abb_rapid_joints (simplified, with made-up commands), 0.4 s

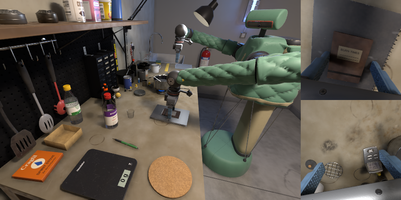R joints 103 20 -84 107 104 -96 89, 632 111 219, 0 0 -100, 0 100 0, 110. L joints -15 108 2 114 100 -70 19, 605 596 27, 0 0 -100, 10 100 0, 82. Torso joints 601. Camera 563 1293 506, 20 -84 -50, -97 -25 2
T_ROB_R: MoveAbsJ [102.8,19.6,-84.0,107.2,104.3,-96.0,89.1], v10, fine, tool0;
T_ROB_R: g_MoveTo 110.0;
T_ROB_L: MoveAbsJ [-15.4,107.8,2.1,113.8,100.5,-70.2,19.2], v10, fine, tool0;
T_ROB_L: g_MoveTo 82.0;
Set_torso [601.0];

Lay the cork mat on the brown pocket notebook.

T_ROB_L: MoveAbsJ [-15.3,107.7,2.0,113.7,100.4,-70.3,19.1], v10, fine, tool0;
